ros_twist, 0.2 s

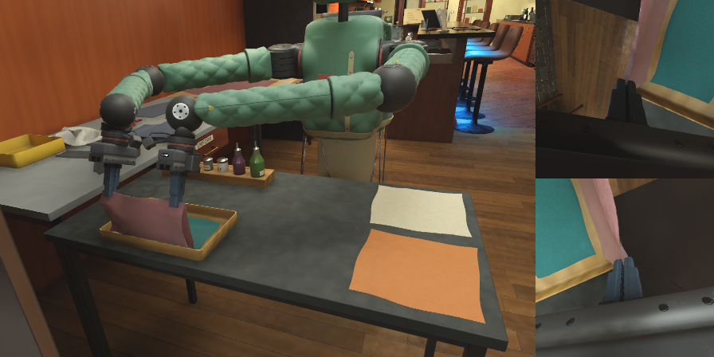R 941 -427 143, 42 0 -91, 91 -1 42, 2. L 942 -229 143, 42 0 -91, -91 2 -42, 2. Base. Camera 1555 257 525, -85 -34 -41, -36 93 -5

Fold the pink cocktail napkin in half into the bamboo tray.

right_twist: {linear: {x: 0.000, y: 0.000, z: 0.000}, angular: {x: 0.00, y: 0.00, z: 0.00}}
right_gripper: {position: 0.000}
left_twist: {linear: {x: 0.000, y: 0.000, z: 0.000}, angular: {x: 0.00, y: 0.00, z: 0.00}}
left_gripper: {position: 0.000}
cmd_vel: {linear: {x: 0.000, y: 0.000}, angular: {z: 0.00}}
